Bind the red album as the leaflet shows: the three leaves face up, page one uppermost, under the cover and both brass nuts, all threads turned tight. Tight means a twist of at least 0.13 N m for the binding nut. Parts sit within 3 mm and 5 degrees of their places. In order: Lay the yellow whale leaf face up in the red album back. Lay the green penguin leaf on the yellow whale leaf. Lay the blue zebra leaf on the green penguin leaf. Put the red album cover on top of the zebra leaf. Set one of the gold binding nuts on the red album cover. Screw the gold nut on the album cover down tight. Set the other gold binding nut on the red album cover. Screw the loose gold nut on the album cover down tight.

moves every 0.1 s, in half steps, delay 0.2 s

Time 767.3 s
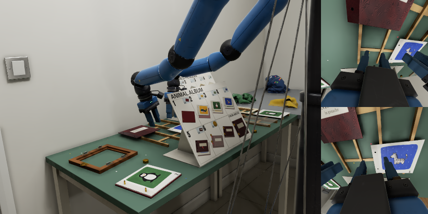C512 R522587593494598484568516571053e588503560 L498587569528596509567474570033e525505501

R495500496500500500500 B499485489
hold
L494500494
hold
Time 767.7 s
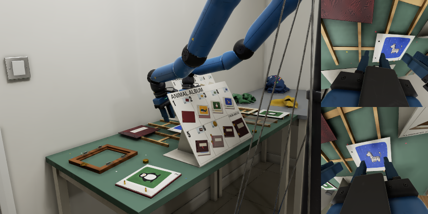C512 R533587601492598484571517569053e597503566 L508587578527596507570475567033e532505509

hold
hold
hold
hold
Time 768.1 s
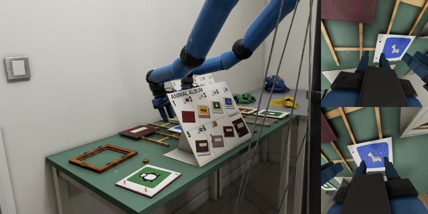C512 R531586600493598484571516569053e597503565 L507587576528596508569474567033e532505508

hold
hold
R504508499 L503508499
R512518502500498500500 L513516500500498500500
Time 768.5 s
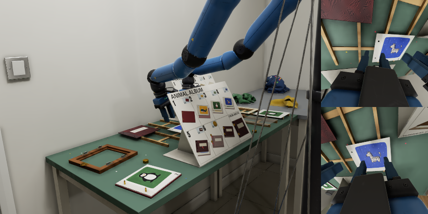C512 R532587601493598484571516569053e597503566 L507587577528596508569474567033e532505508

R522528505 L522526503500496500500
R525534506501498503500 L528534503500496500500
R525540506501496503500 L530536505
R524538504502496501500 L528538503501496503500
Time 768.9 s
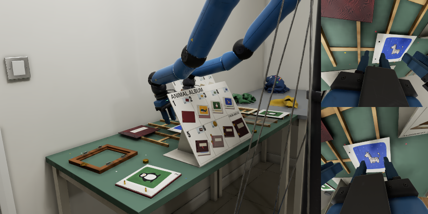C512 R535592601492598484570517570053e599504566 L511592577528596508568474569033e533505509

R520534502 L523536499
R520532498502498501500 L520534496500498500500
R512524495 L516524497
R507518492 L511516497
